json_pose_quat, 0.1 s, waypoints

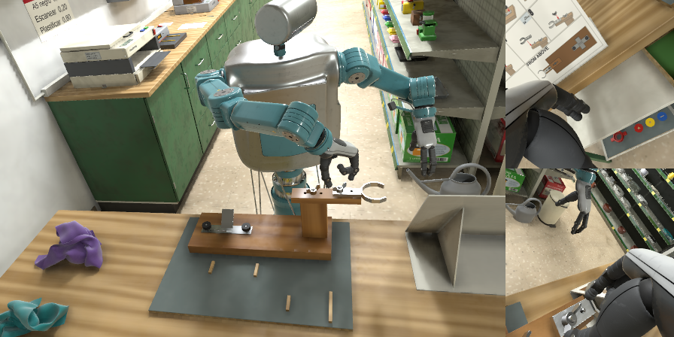R 562 84 232, 1 1 -100, -27 96 0, 28, tips 15 17 125, 15 76 125, 6 43 74. L 330 388 82, -13 0 -99, -99 0 13, 96, tips 15 12 123, 21 -106 124, 4 -106 125. Base. Camera 1286 -91 812, -81 -4 -58, 5 99 -13
{"right": {"position": [0.562, 0.084, 0.232], "rotation": [0.007, -0.135, 0.991, 0.003], "gripper": 0.028, "thumb": [0.015, 0.017, 0.125], "index": [0.015, 0.076, 0.125], "middle": [0.006, 0.043, 0.074]}, "left": {"position": [0.330, 0.388, 0.082], "rotation": [0.047, 0.705, -0.706, -0.044], "gripper": 0.096, "thumb": [0.015, 0.012, 0.123], "index": [0.021, -0.106, 0.124], "middle": [0.004, -0.106, 0.125]}, "base": [0.000, 0.000, 0.000]}

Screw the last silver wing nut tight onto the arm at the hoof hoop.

{"right": {"position": [0.561, 0.083, 0.222], "rotation": [0.092, -0.303, 0.948, 0.031], "index": [0.015, 0.077, 0.125], "middle": [0.006, 0.043, 0.075]}, "base": [0.000, 0.000, 0.001]}
